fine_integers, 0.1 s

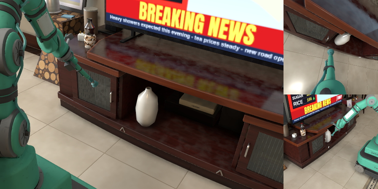R 656 185 278, 55 -24 -80, 31 -83 47, 40. Camera -244 -567 925, 75 42 -51, 52 -85 6
65623,18464,27802,25853,6206,7114,4000

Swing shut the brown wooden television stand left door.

done
